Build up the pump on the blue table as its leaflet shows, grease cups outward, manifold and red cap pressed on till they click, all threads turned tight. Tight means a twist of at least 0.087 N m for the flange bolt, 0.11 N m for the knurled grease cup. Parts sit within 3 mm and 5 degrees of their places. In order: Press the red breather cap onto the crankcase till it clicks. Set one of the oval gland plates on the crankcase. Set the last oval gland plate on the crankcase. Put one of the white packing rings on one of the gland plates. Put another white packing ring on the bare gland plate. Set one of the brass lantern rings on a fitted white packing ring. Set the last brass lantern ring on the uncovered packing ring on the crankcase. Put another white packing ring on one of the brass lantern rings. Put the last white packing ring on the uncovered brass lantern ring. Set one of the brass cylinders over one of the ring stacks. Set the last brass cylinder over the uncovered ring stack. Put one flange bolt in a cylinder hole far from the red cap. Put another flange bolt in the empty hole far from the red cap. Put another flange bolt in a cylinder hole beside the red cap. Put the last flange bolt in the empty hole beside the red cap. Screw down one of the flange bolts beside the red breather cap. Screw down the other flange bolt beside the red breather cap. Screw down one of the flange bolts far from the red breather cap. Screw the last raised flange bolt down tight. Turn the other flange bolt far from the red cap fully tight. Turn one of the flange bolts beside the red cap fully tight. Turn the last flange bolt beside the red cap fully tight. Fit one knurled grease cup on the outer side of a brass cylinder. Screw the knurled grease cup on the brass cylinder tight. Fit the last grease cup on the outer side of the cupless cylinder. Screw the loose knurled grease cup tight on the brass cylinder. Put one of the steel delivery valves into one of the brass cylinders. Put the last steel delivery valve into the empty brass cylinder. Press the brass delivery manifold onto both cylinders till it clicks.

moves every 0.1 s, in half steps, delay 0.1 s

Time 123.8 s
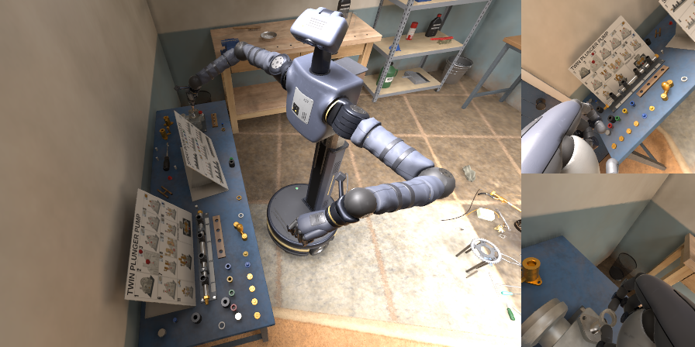C551 R382731587488599495454499589010t516530606i518564607m506545562r489543556l478542551e470654592 L528676335500600500600500501023t517479606i516427608m506456574r490460566l479461560e622650361

hold
hold
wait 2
R502502502
R504508501500500498500
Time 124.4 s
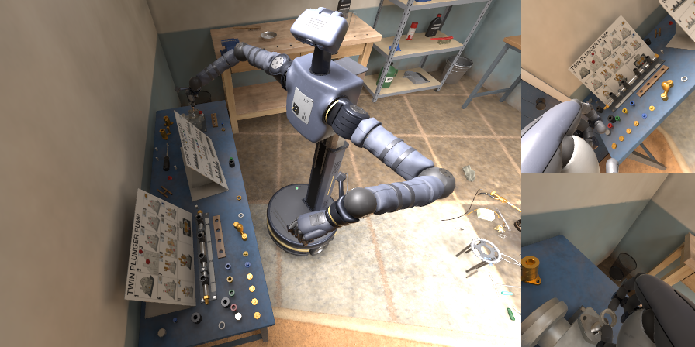C551 R382732587488599496454498589010t516530606i518564607m506545562r489543556l478542551e470654592 L528676335500600500600500501023t517479606i516427608m506456574r490460566l479461560e622650361

R504510501
R502510502
R502510502
R502510500
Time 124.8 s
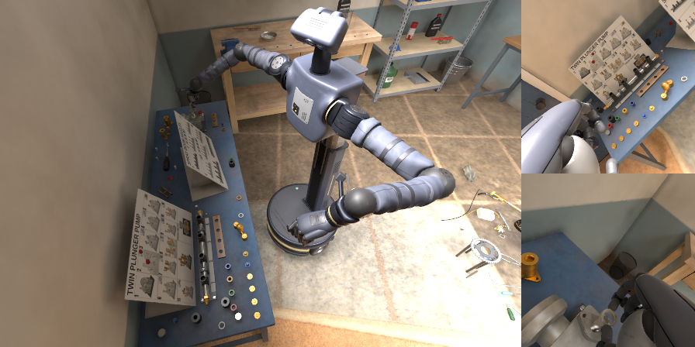C551 R383734587489599495454499589010t516530606i518564607m506545562r489543556l478542551e470655592 L527676335500600500600500501023t517479606i516427608m506456574r490460566l479461560e622650361

R500510498
R500512500
R500512500
R500510500
